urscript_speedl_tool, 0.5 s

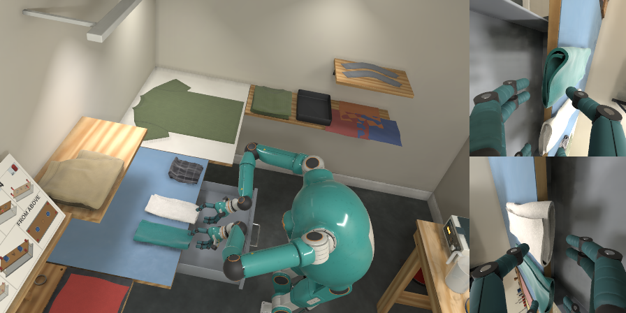R 41 1532 1344, -81 58 11, 58 81 -8, 58, tips 0 -38 145, 12 37 146, -12 37 146. L 16 1535 1192, -81 57 13, -57 -82 8, 57, tips 0 38 146, 12 -37 147, -12 -36 146. Base. Camera 2351, 8 64 76, 99 -13 0

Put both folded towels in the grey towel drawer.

speedl(in_tool([0.000, 0.002, 0.002, 0.07, 0.00, 0.00]), a=5) # right
rq_move(138) # right
set_thumb([0.000, 0.000, 0.000]) # right
set_index([0.000, 0.000, 0.000]) # right
set_middle([0.000, 0.000, 0.000]) # right
speedl(in_tool([0.016, 0.004, 0.004, -0.07, 0.02, 0.00]), a=5) # left
rq_move(138) # left
set_thumb([0.000, 0.000, 0.000]) # left
set_index([0.000, 0.000, 0.000]) # left
set_middle([0.000, 0.000, 0.000]) # left
set_base([0.000, 0.000, 0.000])
